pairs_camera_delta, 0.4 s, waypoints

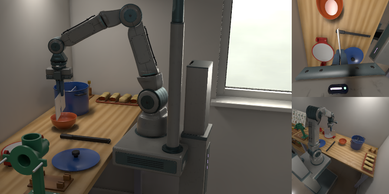R -393 -17 1627, -1 95 31, 100 0 1, 2. Base. Camera 1590, 1 -95 -31

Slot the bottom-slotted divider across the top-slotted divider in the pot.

position x=-7 y=-50 z=+118 rotation rx=-0.4 ry=+27.4 rz=+9.3 grip=-2
